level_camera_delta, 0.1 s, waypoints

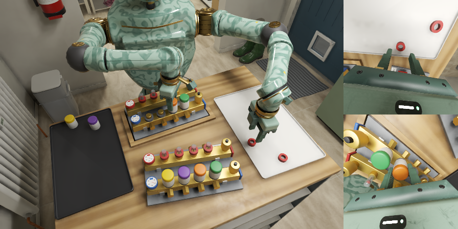R -26 665 597, 0 100 -1, -32 0 -95, 37. L 271 694 469, -1 100 0, 19 0 -98, 46. Base. Camera 767, -3 78 63, 100 4 0

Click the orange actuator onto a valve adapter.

R501500500501500500511 L500515500500500500500 B500499500
